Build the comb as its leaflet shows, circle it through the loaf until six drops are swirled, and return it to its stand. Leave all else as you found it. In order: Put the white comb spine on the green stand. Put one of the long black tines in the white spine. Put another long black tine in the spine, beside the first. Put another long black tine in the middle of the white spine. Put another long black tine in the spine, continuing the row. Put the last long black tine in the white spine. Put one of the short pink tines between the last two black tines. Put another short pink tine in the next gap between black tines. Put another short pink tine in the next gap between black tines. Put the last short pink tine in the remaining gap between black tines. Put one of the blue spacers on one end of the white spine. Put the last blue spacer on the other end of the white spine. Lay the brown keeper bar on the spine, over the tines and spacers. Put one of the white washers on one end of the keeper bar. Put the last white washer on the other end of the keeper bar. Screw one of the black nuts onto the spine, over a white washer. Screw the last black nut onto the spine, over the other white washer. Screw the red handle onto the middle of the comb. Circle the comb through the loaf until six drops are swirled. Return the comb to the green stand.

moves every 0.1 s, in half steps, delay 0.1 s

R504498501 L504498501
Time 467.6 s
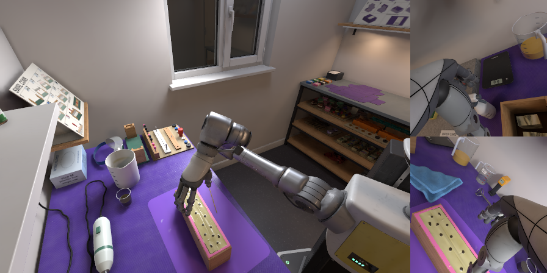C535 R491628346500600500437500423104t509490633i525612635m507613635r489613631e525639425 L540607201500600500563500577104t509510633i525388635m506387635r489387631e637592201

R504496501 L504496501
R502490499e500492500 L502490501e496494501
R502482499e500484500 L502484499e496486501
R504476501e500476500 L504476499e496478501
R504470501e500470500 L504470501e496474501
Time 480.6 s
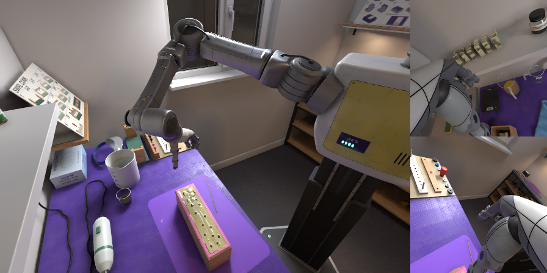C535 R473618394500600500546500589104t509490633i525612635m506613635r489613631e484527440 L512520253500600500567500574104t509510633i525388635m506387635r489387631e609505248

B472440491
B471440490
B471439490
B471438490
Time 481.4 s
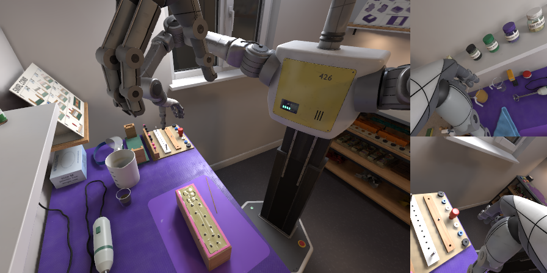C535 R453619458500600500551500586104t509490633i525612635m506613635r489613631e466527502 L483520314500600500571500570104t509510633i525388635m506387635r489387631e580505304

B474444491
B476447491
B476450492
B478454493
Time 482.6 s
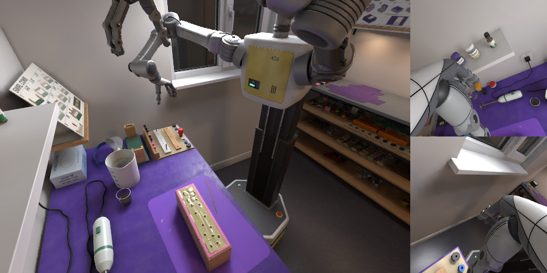C535 R438619517500600500555500583104t509490633i525612635m506613635r489613631e453527561 L460520372500600500575500566104t509510633i525388635m506387635r489387631e557505356

hold
hold
hold
hold
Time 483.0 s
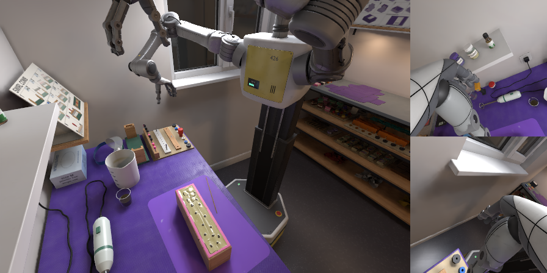C535 R438618518500600500555500583104t509490633i525612635m506613635r489613631e453527561 L461520372500600500575500566104t509510633i525388635m506387635r489387631e556505357

hold
hold
hold
hold
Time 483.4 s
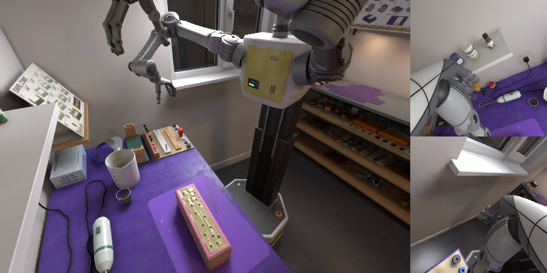C535 R438619518500600500555500583104t509490633i525612635m506613635r489613631e453527562 L460520373500600500575500566104t509510633i525388635m506387635r489387631e556505357

hold
E506502
E527507
E558515
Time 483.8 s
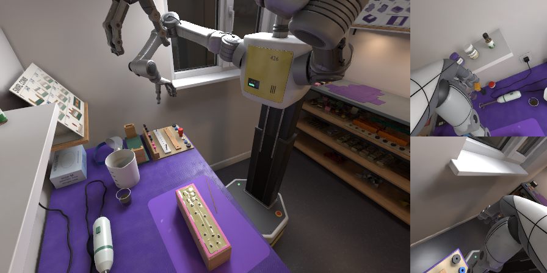C535 R438618518500600500555500583104t509490633i525612635m506613635r489613631e453527562 L460520373500600500575500566104t509510633i525388635m506387635r489387631e556505357

E592524
L504498501 E619531
E633535
E633535
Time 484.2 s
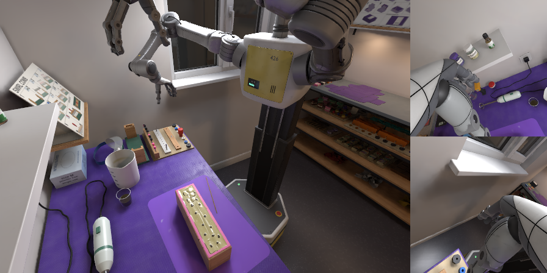C535 R438618518500600500555500583104t509490633i525612635m506613635r489613631e453527562 L460520373500600500575500566104t509510633i525388635m506387635r489387631e556505357

E619532
E591524
E555515
hold
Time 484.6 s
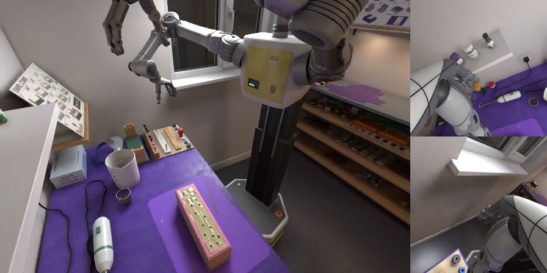C535 R438618518500600500555500583104t509490633i525612635m506613635r489613631e453527562 L460520373500600500575500566104t509510633i525388635m506387635r489387631e556505357

hold
hold
hold
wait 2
R503506479500508500500t500501500i500498500m500498500r500498500
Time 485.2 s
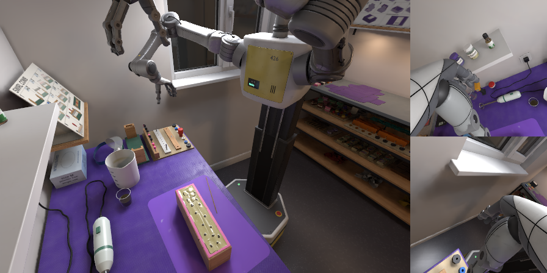C535 R438618518500600500555500583104t509490633i525612635m506613635r489613631e453527562 L460520373500600500575500566104t509510633i525388635m506387635r489387631e556505357

R502516455500516500500t501505501i500495501m500495500r500495500
R501524434500524500500t501508500i500492500m500492500r500492500
R500528419500530500500t502510500i500491500m500490500r500490500
R499532412499532502500t502510500i500491500m500489500r500490500
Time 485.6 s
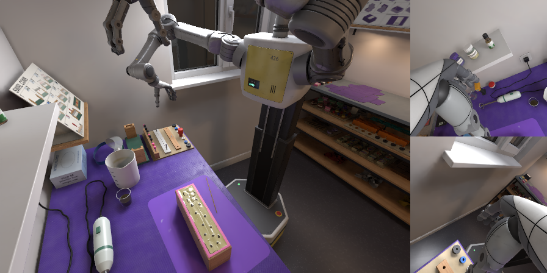C535 R437623507500600501567499575092t510497634i525604636m506606635r489606631e446531551 L460520373500600500575500566104t509510633i525388635m506387635r489387631e556505357

R501532413499532502500t502510500i500491500m500489500r500490500
R502532414497532501500t502510500i500490500m500490500r500490500
R501534416497532501500t502510500i500489500m500490500r500489500
R500544427497530501500t502510500i500489500m500490500r500489500e480536438
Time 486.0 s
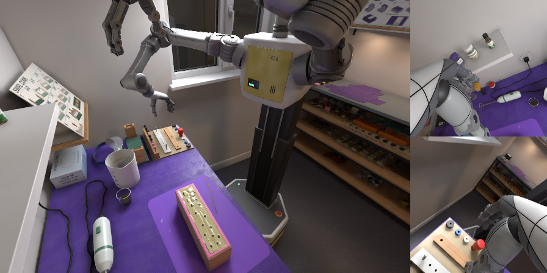C535 R437630488500600501583499556066t512510634i525592636m506592635r489592631e440539537 L460520373500600500575500566104t509510633i525388635m506387635r489387631e556505357

R499556440497524501500t502510501i500490500m500489500r500490500
R501570462499514502500t500509499i500496499m500498499r500495500
R503578483t500498500i500499500m500499500r500499500
R503568495t500498500i500498500m500498500r500498500
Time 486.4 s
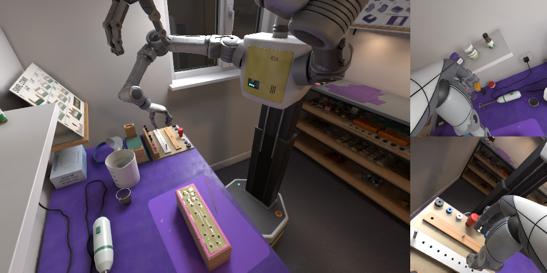C535 R436644477501600501590499544044t514522634i525581635m506583635r489582631e437549527 L460520373500600500575500566104t509510633i525388635m506387635r489387631e556505357

R504550500t500501500i500499500m500500501
R504524500t501518497i499492498m500497499
Rt500501500i500499500m500499500
Rt500501501i500499501m500498500
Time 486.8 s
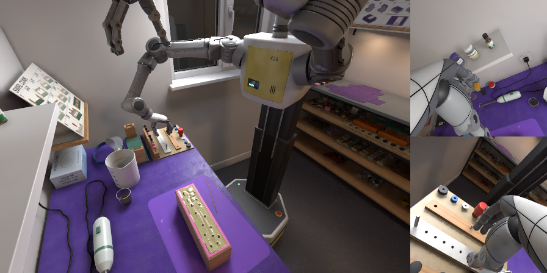C535 R436654477500600501590499544034t515528633i524576634m506581635r489580631e437553525 L460520373500600500575500566104t509510633i525388635m506387635r489387631e556505357

Rt499493501i501503501
hold
hold
hold
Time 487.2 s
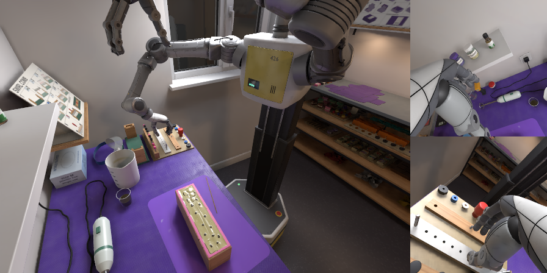C535 R436653476500600500590500544041t514522634i525579635m506579635r489580631e437553525 L460520373500600500575500566104t509510633i525388635m506387635r489387631e556505357

R504496500
hold
hold
hold
R495518502
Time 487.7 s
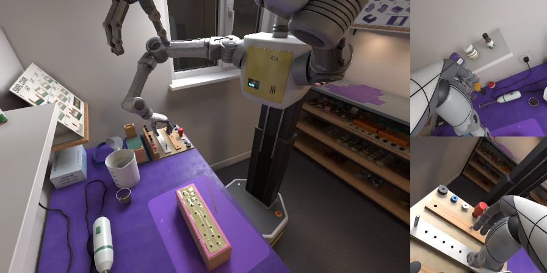C535 R437653476500600500590500544041t514522634i525579635m506579635r489580631e437553525 L460520373500600500575500566104t509510633i525388635m506387635r489387631e556505357

R487536502
R487542502499498502500
R490538501
R496530500
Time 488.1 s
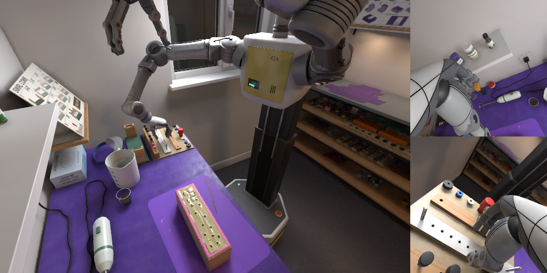C535 R433661477500600500590500544041t514522634i525579635m506579635r489580631e437559522 L460520373500600500575500566104t509510633i525388635m506387635r489387631e556505357

R502522501500500500500
R504510500
R504502500
hold
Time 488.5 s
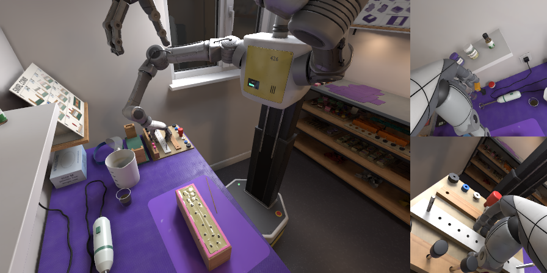C535 R433665477500600500590500544041t514522634i525579635m506579635r489580631e437561521 L460520373500600500575500566104t509510633i525388635m506387635r489387631e556505357

hold
R503498499
R503500499
R503504499
R503508499
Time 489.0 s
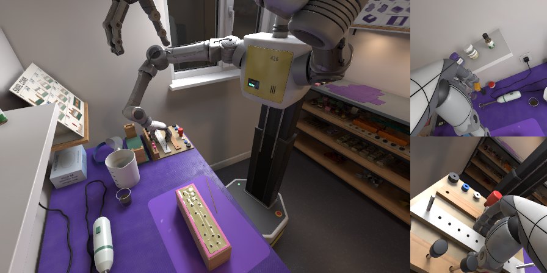C535 R433666477500600500590500544042t514522634i525579635m506579635r489580631e437561521 L460520373500600500575500566104t509510633i525388635m506387635r489387631e556505357

R503498499
hold
R502498501
hold
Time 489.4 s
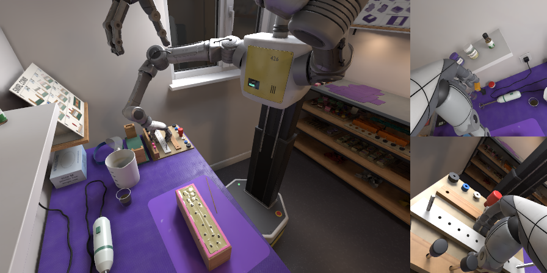C535 R433665477500600500590500544042t514522634i525580635m506579635r489580631e437561521 L460520373500600500575500566104t509510633i525388635m506387635r489387631e556505357

hold
hold
hold
Rt500501500i500499500m500498500r500498500
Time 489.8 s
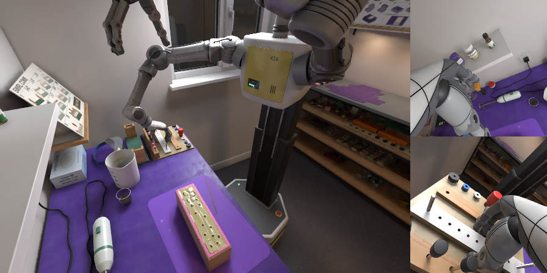C535 R433665477500600500590500544041t514522634i525579635m506579635r489580631e437561521 L460520373500600500575500566104t509510633i525388635m506387635r489387631e556505357

R503496499t501505500i500495500m500495500r500495500
Rt501508500r500495500
Rt501504500i500495500m500495500r500495500
Rt500498500i500495500m500495500r500495500
Rt500504499i499498499m500499499r500495500
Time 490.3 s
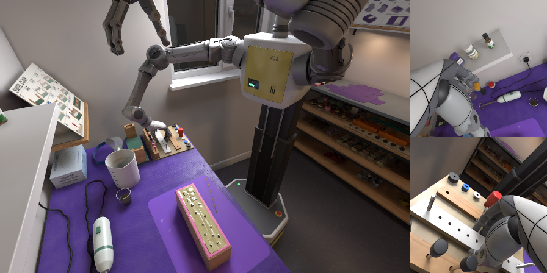C535 R433665477500600500590500545032t515526634i525574635m506574635r489574631e437561521 L460520373500600500575500566104t509510633i525388635m506387635r489387631e556505357

Rt502519496i499493498m500497499r500497500
Rt503532490i498487496m500495498r500497499
R502494501t503533488i498483495m500492497r500495498
R502478501t503533488i498481494m500490496r500494498
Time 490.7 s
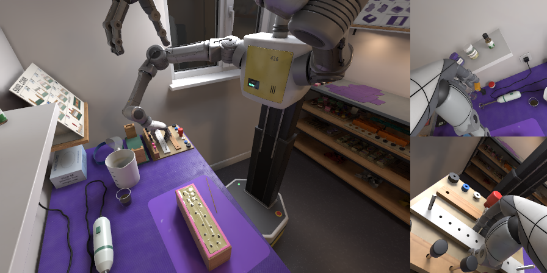C535 R433665477500600500590500544029t515529633i524573635m506574635r489573632e437561521 L460520373500600500575500566104t509510633i525388635m506387635r489387631e556505357

R504456500t503531489
R504432500t503532488i499481494
R503414499t503531489i499482495m499491497r500495499
R499402497t502529490i499483495
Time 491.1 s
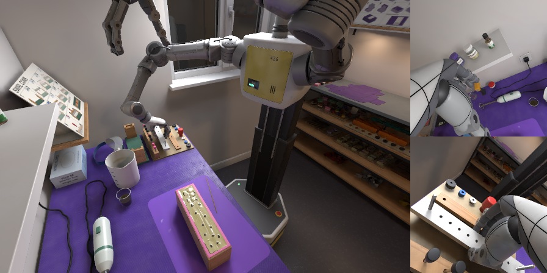C535 R433655477500600500590500545028t515529634i525573635m507573635r489572631e437553526 L460520373500600500575500566104t509510633i525388635m506387635r489387631e556505357

R490402494500500500500t502528490i499484495
R463424479t502527491i499485496m500492498
R435454465500500500500t502526492m500493498
R417480456499500502500t502525492i498486496
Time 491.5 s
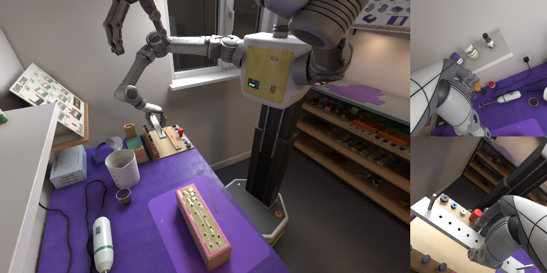C535 R427637474499600499589501545028t515528634i525573635m506573635r489573632e437546524 L461520373500600500575500566104t509510633i525388635m506387635r489387631e556505357

R410496452t501524492e493524415
R410502452500500504500t501523493i498487496
R416502453t501523493r500496499
R443516468t501524493
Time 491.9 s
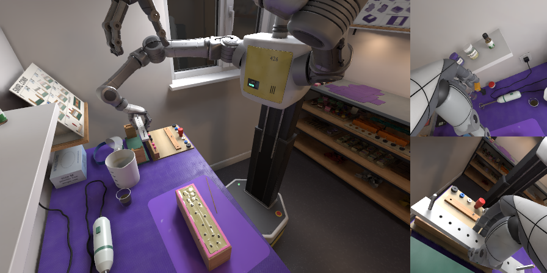C535 R407636464499600499590501544029t515528634i524573635m506573635r489572632e437553506 L460520373500600500575500566104t509510633i525388635m506387635r489387631e556505357

R472528484t501524492
R491522495t501525492
Rt501525492i499486496r500495498
Rt501527491i499485495m500492497
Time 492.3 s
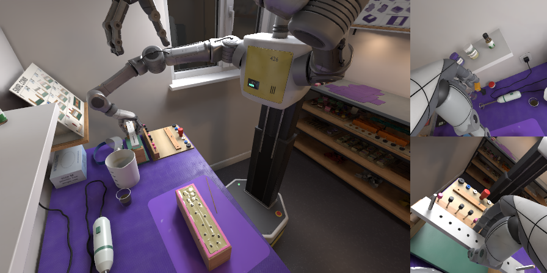C535 R400640460499600499590502544029t515528634i524573635m506573635r489572632e438559499 L460520373500600500575500566104t509510633i525388635m506387635r489387631e556505357

Rt501528491
R504496500499500502500t501528491r500496499
Rt501529491i499485496
R503498499502498501500t501528491
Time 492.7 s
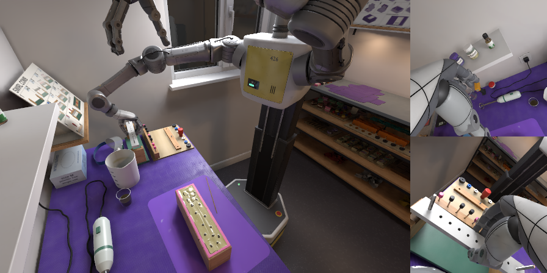C535 R400640460498600498590503544028t515528634i524573635m506573635r488572631e437558500 L460520373500600500575500566104t509510633i525388635m506387635r489387631e556505357

R503502499504492497500t501528491
R505504498505492496500t501526491m500493498
R504506500t501526492i499486496
R504508500t501525492
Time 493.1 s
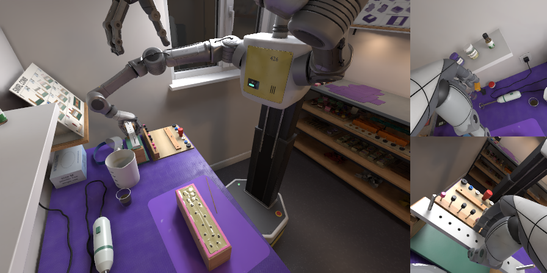C535 R400642460500600501588500548028t515528634i525573635m507573635r488572631e438561496 L460520373500600500575500566104t509510633i525388635m506387635r489387631e556505357

R506508501t500524492i499487496
R506506501t500524493
R504506500t500524493
R504506500t500524493
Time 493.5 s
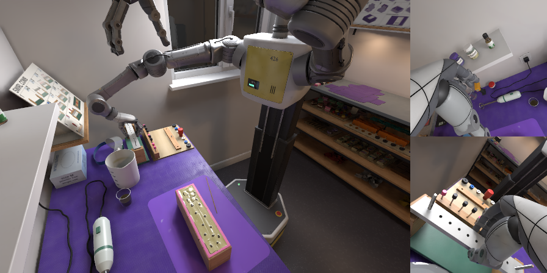C535 R400644460500600501588500548029t515528634i525573635m507573635r488572631e439563495 L460520373500600500575500566104t509510633i525388635m506387635r489387631e556505357

R506506501t500524493
Rt501525492
Rt501527491i498486496
Rt501528490
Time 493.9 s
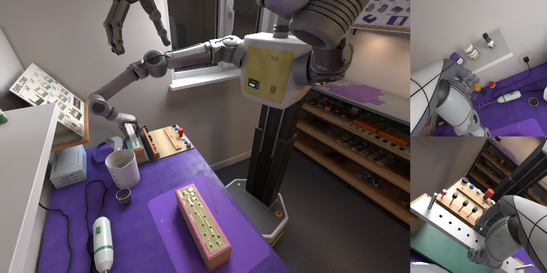C535 R400644460499600501588500548028t515528634i525572635m507573635r488572631e439563495 L461520373500600500575500566104t509510633i525388635m506387635r489387631e556505357

R504502500t501529490i498485496m499492497
R506496501497500501500t501530490i498484496
R506490501495502502500t501529490
R505484503495502502500t501528490
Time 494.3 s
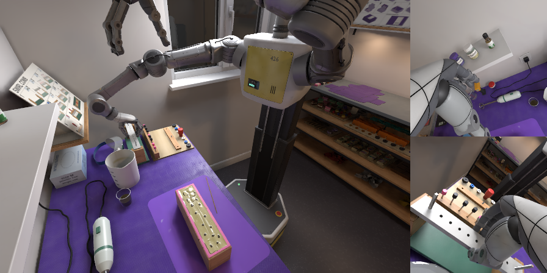C535 R400644460499600499588501548028t515528634i524573635m506573635r488572631e438561497 L460520373500600500575500566104t509510633i525388635m506387635r489387631e556505357

R505480503496502500500t500527491i499485495
R506484501497502498500t500525492i499486496m500493498
Rt500524492
Rt500524492i499487496
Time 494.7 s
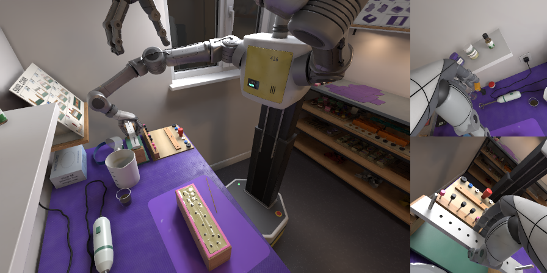C535 R400641460500600496588502547029t515528634i525573635m506573636r488572631e438560499 L461520373500600500575500566104t509510633i525388635m506387635r489387631e556505357

Rt500523493
Rt499523493r501497499
Rt499523493
R508496502t499523493i499488497
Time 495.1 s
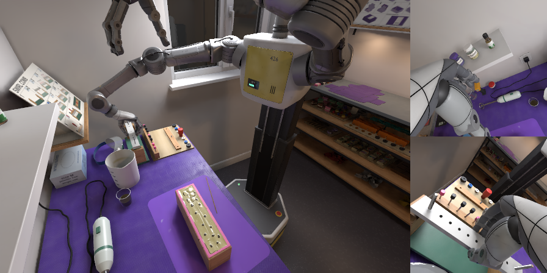C535 R400641460500600496588502547029t515528634i525573635m506573636r489572631e438560499 L460520373500600500575500566104t509510633i525388635m506387635r489387631e556505357

Rt499523493r500497499
Rt499524493
Rt499524493i498487496m500493497
Rt499523493
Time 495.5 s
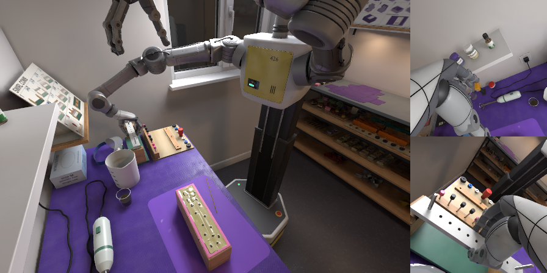C535 R400641460500600496588502547029t515528634i525573635m506573636r489572631e438560499 L460520373500600500575500566104t509510633i525388635m506387635r489387631e556505357

Rt499523492
R504498500503500499500t500525492
R504500500504500497500t500527491i499486496m500492497
R503504499504500497500t500529490i499484495
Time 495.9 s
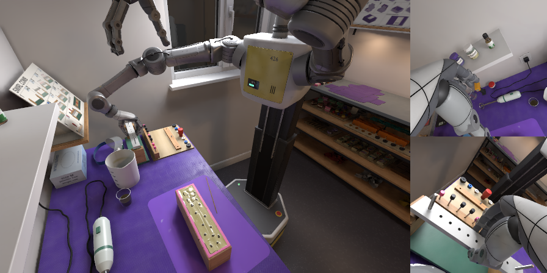C535 R400642460501600498588500547029t515528634i525573635m507573635r489572631e438561498 L460520373500600500575500566104t509510633i525388635m506387635r489387631e556505357

R504506500t500529490
R506508501t500529490
R505508503t500528491i498485496
R506508501t500527491i498486496
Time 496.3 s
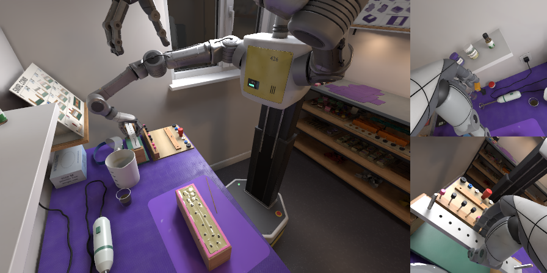C535 R400644460501600499588499547028t515528634i525573635m507573635r489572631e439563496 L460520373500600500575500566104t509510633i525388635m506387635r489387631e556505357

Rt500526491
R504498500t499525492
Rt499525492i499487496
Rt499525492m499493497
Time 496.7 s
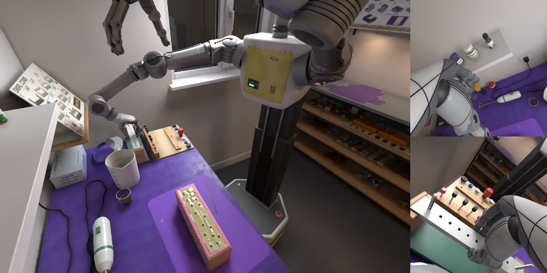C535 R400645460502600499588499547028t515528634i525573635m507573635r489572631e439564495 L460520373500600500575500566104t509510633i525388635m506387635r489387631e556505357

Rt499522494i499488497m499493498r500498500
Rt499510498i499495499m500497499r500499500
Rt500500499i499500500m501500500r500500499
R504498500500500500500t500500499i500501500m500501500r500501500
Rt500500499m500501500
